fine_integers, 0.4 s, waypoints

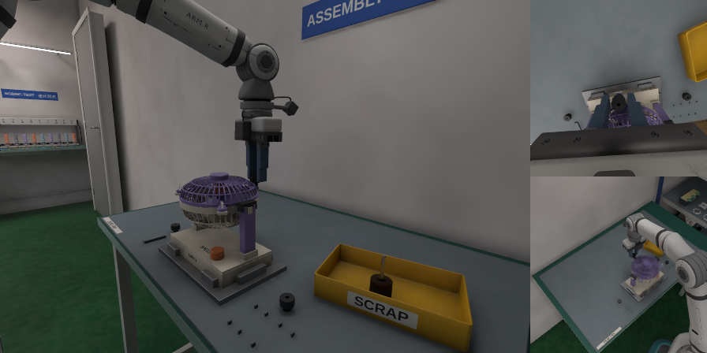R 558 -280 170, -1 0 -100, -37 -93 0, 26. Base. Camera 98 -593 275, 83 53 -19, 54 -84 1
55793,-28011,16967,30851,-5837,-84,2638,0,0,0

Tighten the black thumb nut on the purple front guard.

55837,-27554,16987,30281,8458,-185,1038,0,-1,0
